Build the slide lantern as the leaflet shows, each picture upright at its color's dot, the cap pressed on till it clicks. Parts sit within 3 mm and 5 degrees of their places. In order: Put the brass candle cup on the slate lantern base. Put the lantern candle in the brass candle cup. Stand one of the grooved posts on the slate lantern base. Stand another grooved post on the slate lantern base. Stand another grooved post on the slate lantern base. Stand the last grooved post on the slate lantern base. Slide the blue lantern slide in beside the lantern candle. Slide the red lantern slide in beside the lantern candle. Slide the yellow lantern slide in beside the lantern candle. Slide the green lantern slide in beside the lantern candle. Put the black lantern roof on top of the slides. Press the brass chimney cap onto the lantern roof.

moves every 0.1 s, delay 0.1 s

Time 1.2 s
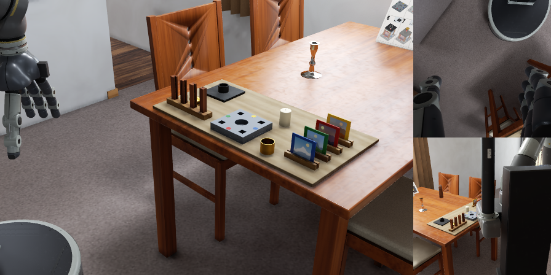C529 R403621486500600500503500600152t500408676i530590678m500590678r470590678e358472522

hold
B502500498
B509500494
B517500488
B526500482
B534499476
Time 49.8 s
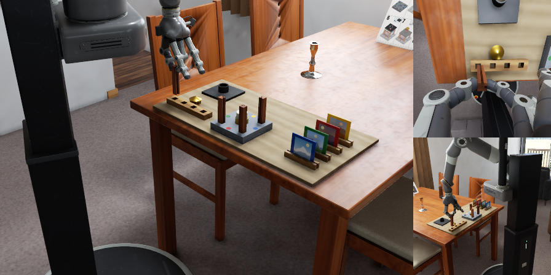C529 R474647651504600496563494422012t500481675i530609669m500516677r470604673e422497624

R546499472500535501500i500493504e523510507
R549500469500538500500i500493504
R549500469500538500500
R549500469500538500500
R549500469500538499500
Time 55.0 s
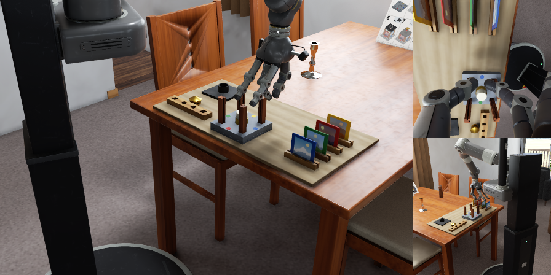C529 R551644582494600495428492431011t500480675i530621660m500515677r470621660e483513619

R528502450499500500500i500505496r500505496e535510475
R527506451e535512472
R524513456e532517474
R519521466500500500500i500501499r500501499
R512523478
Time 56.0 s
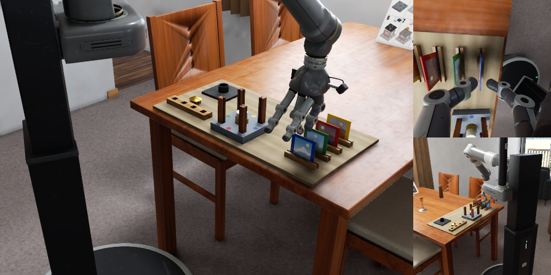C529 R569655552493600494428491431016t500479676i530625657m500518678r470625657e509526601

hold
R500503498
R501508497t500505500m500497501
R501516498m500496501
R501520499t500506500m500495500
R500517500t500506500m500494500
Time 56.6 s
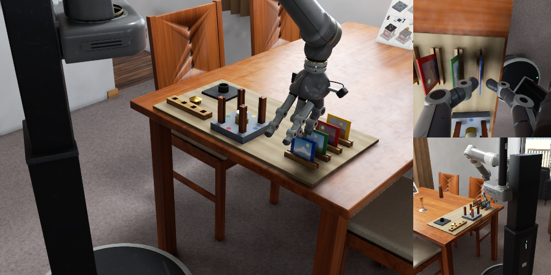C529 R569659551493600494428491431011t500482676i530625657m500517679r470625657e510529600

R500510500t500506500m500494500
R500505500t500506500m500494500
Rt500502499m500497499
R500500500t500505498i500497503m500492496r500497502
Rt500508496i500493506m500485493r500493506
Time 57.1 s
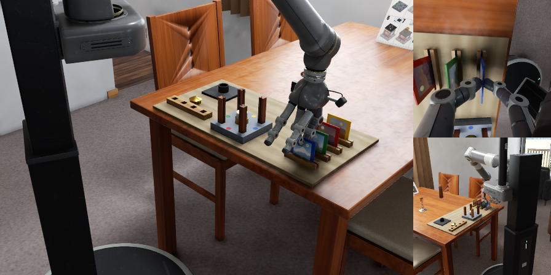C529 R569664551493600494428491431000t500488676i530625657m500511679r470625657e512533599

R500499500t500511495i500493506m500482491r500493506
R500495500i500492506r500492506
R500489500t500511495i500492506r500492506
R499477500i500492506m500483492r500492506
R498464503499497500500i500492505r500492505
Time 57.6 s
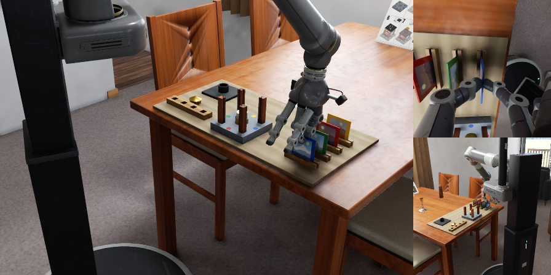C529 R570662551494600494428492431000t500489675i530615665m500509678r470615665e511531600

R492455511500489500500i500492505r500492505
R485452520500480501500i500492505r500492505
R479455529500471501500i500492505r500492505
R474462535500464501500i500492504r500492504e461455514
R472476538499461501500e463463511
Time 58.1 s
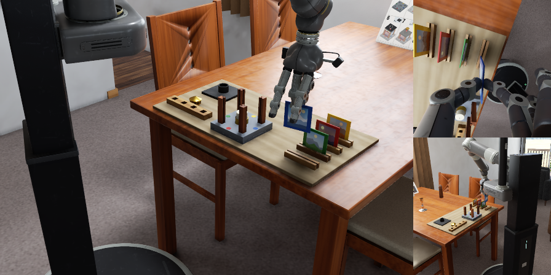C529 R563639559496600493451492413000t500489675i530604672m500510678r470604672e499509604

R472489538499461501500e468470507
R473496538500461501500i500496502r500496502e472475503
R473499537500462501500
R472500537500462501500
R473500535500464501500
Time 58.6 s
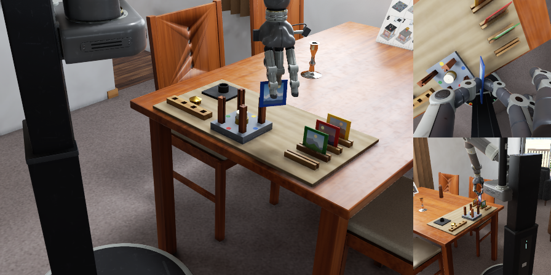C529 R548632580502600491524491403000t500489675i530596676m500510678r470596676e481492607

R478500529500470501500
R484500522500478501500
R491503512501488501500
R497506504501496500500
R500504500500499500500
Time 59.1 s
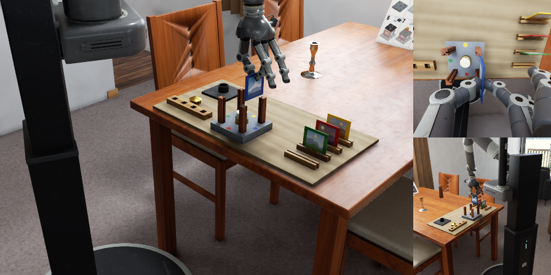C529 R536632593505600493568491427000t500489675i530595677m500510678r470595677e474485605

R500501500
hold
hold
R500500500
R500501501
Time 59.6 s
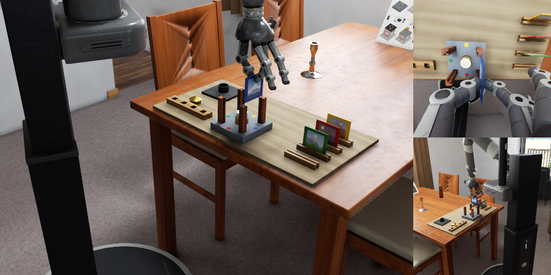C529 R536633594505600493569491428000t500489675i530595677m500510678r470595677e474485605

R499502501
R499503501499500499500
R500504500
R500504500
R500504500
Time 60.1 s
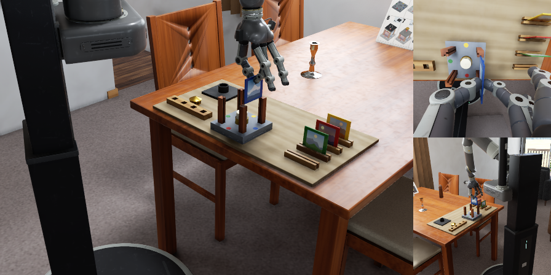C529 R536635594506600492569490428000t500489675i530595677m500510678r470595677e474486606

R500503500
R500502500
hold
hold
hold
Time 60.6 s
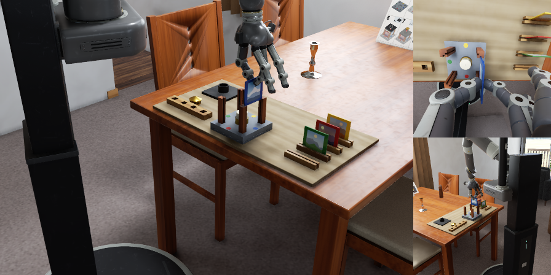C529 R536637594506600492569490428000t500489675i530595677m500510678r470595677e475487607

R500503500
R500509500
R500518500
R500526500
R500530500
R500531500
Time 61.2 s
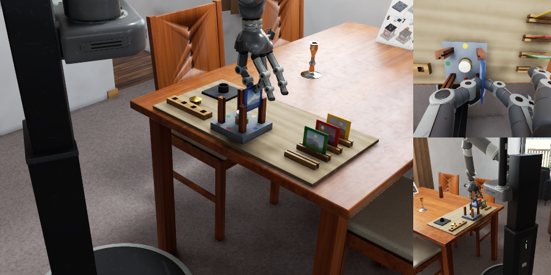C529 R536646594506600492569490428000t500489675i530595677m500510678r470595677e482494608

R500527500
R499521499t500508497m500487495
R499513500t500503499m500496498
R500506500t500499500m500501500
Rt500498500m500502500
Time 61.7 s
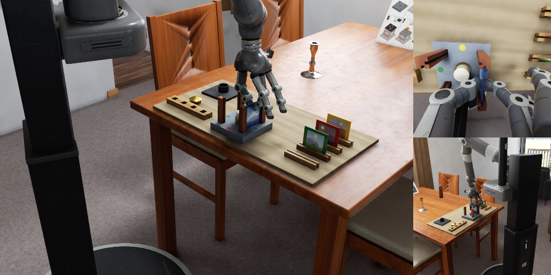C529 R536658594506600492569490428000t500489676i530595677m500510678r470595677e488501609

Rt500496500m500503500
Rt500495500m500504500
Rt500493500i500515492m500506500r500515492
Rt500495500i500522487m500504500r500520488
Ri500522486r500521487
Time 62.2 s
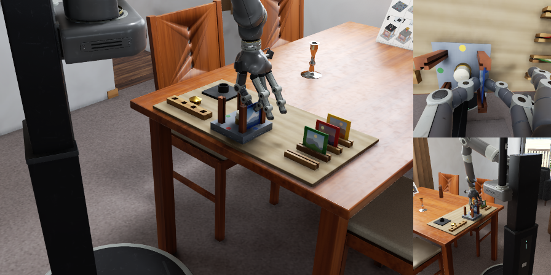C529 R536658594506600492569490428010t500483676i530601674m500516678r470601674e488501608

R500498500i500514490r500516489
R500493500i500510492r500512491
R500485499i500507494r500508494
R501475499500501500500r500504496
R507473497500506500500t500499500m500501500r500502498
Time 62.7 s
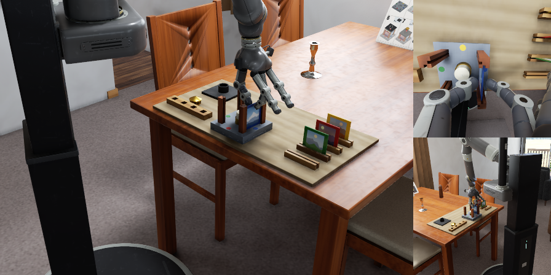C529 R536653594506600492568490428013t500481676i530622659m500517678r470624658e484496608

R517481493500515501500i500502499r500502498
R529491488500524501500r500505496
R540498484500532500500t500499500m500501500
R545500481500536500500r500502498
R547500480500538500500i500501499
